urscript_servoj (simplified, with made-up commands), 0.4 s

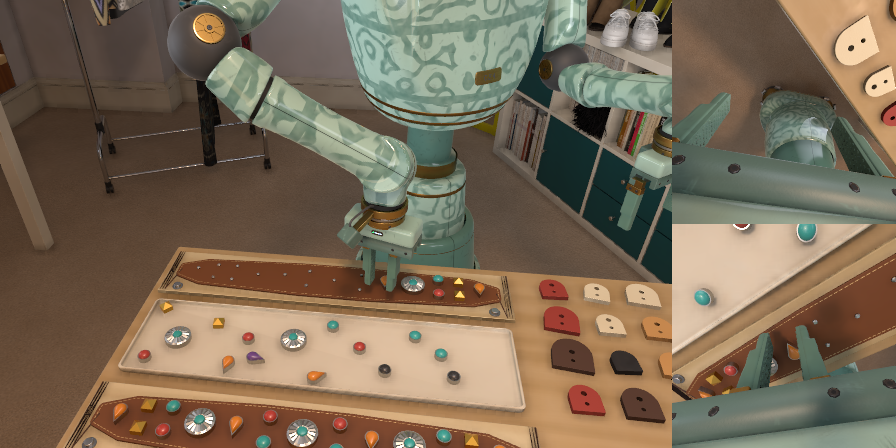R joints 39 60 -87 109 -153 70 95, 285 -303 54, 1 0 -100, -81 -58 0, 27. L joints 14 -4 -9 93 46 -131 57, 407 172 101, 0 0 -100, 0 -100 0, 110. Torso joints 448. Base. Camera 845 -683 628, -73 39 -57, 48 88 -1
right: servoj([0.6889, 1.0517, -1.5237, 1.8969, -2.6728, 1.2245, 1.6653])
right: rq_move(193)
left: servoj([0.2387, -0.0627, -0.1566, 1.6195, 0.8002, -2.2877, 0.9905])
left: rq_move(0)
set_torso([0.448])
set_base([0.000, 0.000, 0.0000])

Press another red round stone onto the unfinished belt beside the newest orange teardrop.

right: servoj([0.8264, 1.0599, -1.5629, 1.6394, -2.3830, 1.1009, 1.1543])
left: servoj([0.2391, -0.0618, -0.1573, 1.6176, 0.7998, -2.2853, 0.9897])
